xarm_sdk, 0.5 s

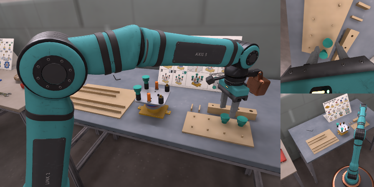R 683 -393 895, 0 0 -100, 72 69 0, 52. Camera 60 -453 1315, 68 53 -51, 58 -81 -8
arm.set_servo_cartesian([683.1, -392.7, 895.1, -179.9, -0.2, 133.5])
arm.set_gripper_position(401)

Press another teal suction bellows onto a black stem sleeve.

arm.set_servo_cartesian([684.4, -390.7, 871.0, -179.9, -0.1, 133.5])
